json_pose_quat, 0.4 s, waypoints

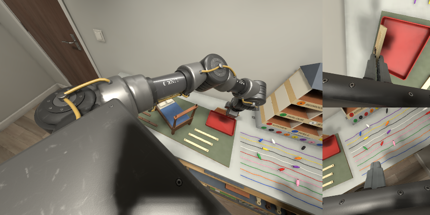R 488 -320 1095, 57 6 -82, 9 -100 -1, 0. L 700 61 933, 40 13 -91, -86 -28 -42, 5. Base. Head 46 53. Camera 101 54 1532, 42 43 -80, 72 -69 0
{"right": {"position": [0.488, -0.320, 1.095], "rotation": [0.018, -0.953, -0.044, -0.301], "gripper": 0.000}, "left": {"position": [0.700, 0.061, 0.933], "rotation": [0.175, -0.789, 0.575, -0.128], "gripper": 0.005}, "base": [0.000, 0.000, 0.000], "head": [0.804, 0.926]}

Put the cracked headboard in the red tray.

{"right": {"position": [0.488, -0.321, 1.095]}, "left": {"position": [0.700, 0.060, 0.910], "rotation": [0.176, -0.789, 0.575, -0.128], "gripper": 0.000}}
